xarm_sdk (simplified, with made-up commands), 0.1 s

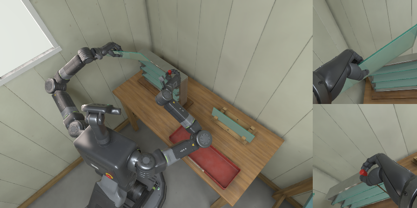R 597 -79 385, 66 70 -28, 73 -68 1, 16, tips 15 31 125, 23 62 125, 6 62 126, -10 43 56, -22 42 51. L 557 240 454, 44 -39 -81, -88 1 -48, 0, tips 14 -37 124, 19 -53 125, 4 -51 126, -12 -51 120, -27 -49 109. Base. Camera -104 -483 1260, 44 35 -83, 49 -87 -10
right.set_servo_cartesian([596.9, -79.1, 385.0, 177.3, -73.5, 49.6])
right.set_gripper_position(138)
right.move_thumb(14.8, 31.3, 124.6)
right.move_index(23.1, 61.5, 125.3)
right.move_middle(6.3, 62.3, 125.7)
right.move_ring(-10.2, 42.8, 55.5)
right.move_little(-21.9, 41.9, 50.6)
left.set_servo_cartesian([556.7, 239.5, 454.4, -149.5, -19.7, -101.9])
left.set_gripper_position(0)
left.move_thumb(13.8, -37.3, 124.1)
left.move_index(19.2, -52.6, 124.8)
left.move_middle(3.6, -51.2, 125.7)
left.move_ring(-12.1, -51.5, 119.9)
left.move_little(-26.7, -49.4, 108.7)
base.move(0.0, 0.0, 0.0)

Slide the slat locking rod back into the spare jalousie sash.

right.set_servo_cartesian([596.3, -79.6, 369.9, 177.3, -73.4, 49.6])
right.set_gripper_position(4)
right.move_thumb(16.3, 50.8, 118.4)
right.move_index(21.8, 52.0, 122.3)
right.move_middle(5.5, 51.6, 121.1)
right.move_ring(-10.6, 42.3, 56.0)
right.move_little(-21.5, 41.9, 50.6)
left.set_servo_cartesian([555.8, 239.8, 455.5, -149.5, -19.7, -101.8])
left.move_thumb(15.8, -67.2, 110.2)
left.move_index(19.6, -36.2, 117.0)
left.move_middle(4.7, -41.2, 120.6)
left.move_ring(-12.1, -51.3, 119.8)
left.move_little(-26.4, -49.4, 108.5)
base.move(0.1, 0.0, 0.0)
